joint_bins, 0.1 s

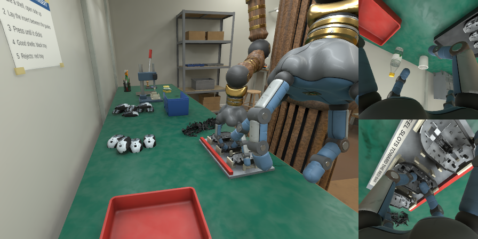R joints 2 -15 -44 94 -12 -84 48, 288 65 42, 0 -3 -100, 100 -9 0, 16, tips 0 -18 179, 139 0 163, 0 17 179, -139 0 163. L joints 10 -20 17 126 3 -80 -25, 441 473 247, 38 24 -89, -92 6 -38, 72, tips 0 46 179, 146 0 158, 0 -46 179, -146 0 158. Torso joints 628. Camera 651 644 401, -23 -91 -35, -97 25 -1

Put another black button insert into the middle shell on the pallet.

128 128 128 128 128 128 128 16 128 128 128 128 128 128 128 128 128 128 128 128 128 128 128 128 128 128 128 94 128 128 128 128 128 128 128 128 128 128 128 128 128
